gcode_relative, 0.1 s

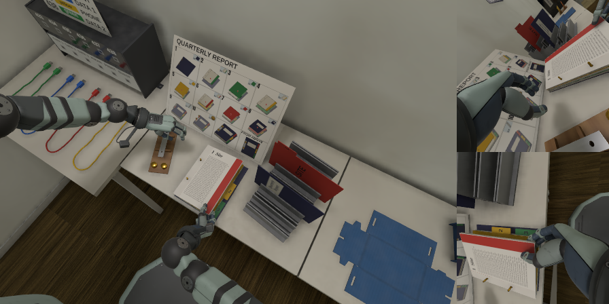R 414 4 49, 84 42 -34, -11 -48 -87, 11, tips 14 28 104, 22 53 105, 6 50 105, -8 36 47. L 564 206 97, 14 -27 -95, -47 83 -31, 30, tips 12 -18 104, 20 -61 105, 5 -61 105, -9 -34 55. Base. Camera 306 -150 841, 36 22 -91, 48 -88 -2

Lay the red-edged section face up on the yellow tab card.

T1 G91 G1 X-7.3 Y-5.3 Z2.2 A-0.1 B0.1 C0.4 S20.6
T1 M100 (index) -1.0 0.3 1.0
T2 G91 G1 X0.0 Y0.0 Z0.0 A0.0 B0.0 C0.0 S30.5
